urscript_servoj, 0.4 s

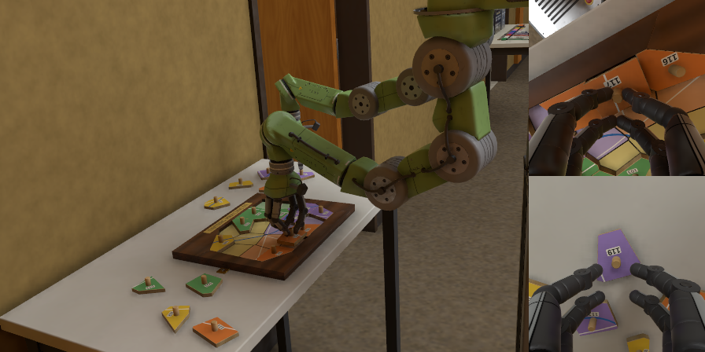R joints 23 42 16 41 137 124 6, 618 -429 51, 0 0 -100, -30 95 0, 30, tips 18 -23 147, 18 23 147, -18 23 147, -18 -23 147. L joints -18 -8 55 66 119 149 9, 483 65 51, 0 0 -100, 61 79 0, 8, tips 18 12 147, 18 -11 147, -18 -6 146, -18 6 146. Torso joints 702. Base. Camera 11 1334 657, 36 -88 -32, -93 -35 -10
servoj([0.4064, 0.7391, 0.2860, 0.7162, 2.3878, 2.1602, 0.1024]) # right
rq_move(194) # right
set_thumb([0.018, -0.023, 0.147]) # right
set_index([0.018, 0.023, 0.147]) # right
set_middle([-0.018, 0.023, 0.147]) # right
set_ring([-0.018, -0.023, 0.147]) # right
servoj([-0.3193, -0.1327, 0.9630, 1.1511, 2.0732, 2.6044, 0.1618]) # left
rq_move(240) # left
set_thumb([0.018, 0.012, 0.147]) # left
set_index([0.018, -0.011, 0.147]) # left
set_middle([-0.018, -0.006, 0.146]) # left
set_ring([-0.018, 0.006, 0.146]) # left
set_torso([0.702])
set_base([0.000, 0.000, 0.0000])

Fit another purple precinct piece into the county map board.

servoj([0.4061, 0.7404, 0.2734, 0.7156, 2.3988, 2.1418, 0.1138]) # right
rq_move(213) # right
set_thumb([0.018, -0.017, 0.147]) # right
set_index([0.018, 0.018, 0.147]) # right
set_middle([-0.018, 0.018, 0.147]) # right
set_ring([-0.018, -0.017, 0.147]) # right
servoj([-0.3158, -0.1289, 0.9526, 1.1563, 2.0831, 2.5968, 0.1670]) # left
rq_move(255) # left
set_thumb([0.018, 0.007, 0.145]) # left
set_index([0.018, -0.004, 0.145]) # left
set_middle([-0.018, -0.003, 0.145]) # left
set_ring([-0.018, 0.003, 0.145]) # left
set_base([0.000, 0.000, 0.0002])
